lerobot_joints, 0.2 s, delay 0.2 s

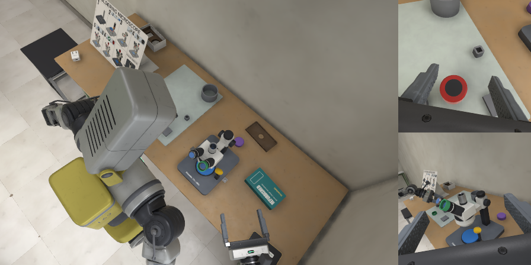R joints 122 140 -113 122 -29 73 -77, 253 -348 360, 55 83 -7, 83 -56 -1, 110. L joints -26 44 2 128 -140 45 -6, 385 256 115, 68 -32 -66, -47 -88 -7, 73. Torso joints 455. Base. Camera 45 -296 1170, 33 28 -90, 75 -65 7
{"right_j1.pos": 121.8, "right_j2.pos": 140.4, "right_j3.pos": -113.4, "right_j4.pos": 121.9, "right_j5.pos": -29.0, "right_j6.pos": 73.0, "right_j7.pos": -77.0, "right_grip.pos": 100, "left_j1.pos": -25.7, "left_j2.pos": 44.1, "left_j3.pos": 1.6, "left_j4.pos": 128.0, "left_j5.pos": -139.5, "left_j6.pos": 45.3, "left_j7.pos": -5.9, "left_grip.pos": 67, "t1.pos": 454.6, "forward.pos": 0.0, "left.pos": 0.0, "turn_left.pos": 0.0}

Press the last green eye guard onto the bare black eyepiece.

{"right_j1.pos": 121.8, "right_j2.pos": 140.4, "right_j3.pos": -113.4, "right_j4.pos": 121.9, "right_j5.pos": -29.0, "right_j6.pos": 72.9, "right_j7.pos": -76.9, "right_grip.pos": 100, "left_j1.pos": -49.0, "left_j2.pos": 36.5, "left_j3.pos": 17.3, "left_j4.pos": 133.3, "left_j5.pos": -142.1, "left_j6.pos": 40.4, "left_j7.pos": -2.2, "left_grip.pos": 67, "t1.pos": 454.6, "forward.pos": 0.1, "left.pos": -0.1, "turn_left.pos": 0.0}
